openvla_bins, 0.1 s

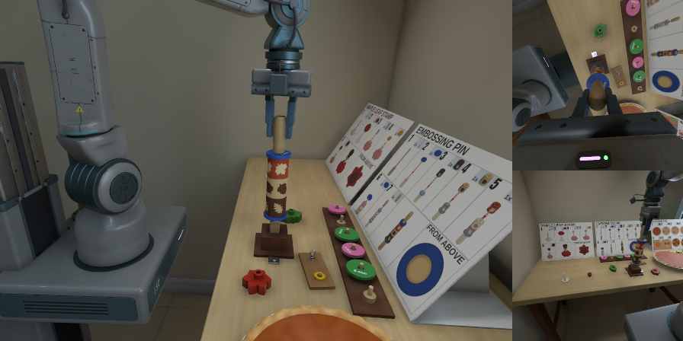R 48 -80 609, -3 94 35, 97 11 -22, 28. Camera 409, 3 -94 -34

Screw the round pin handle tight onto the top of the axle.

128 128 128 127 169 143 0
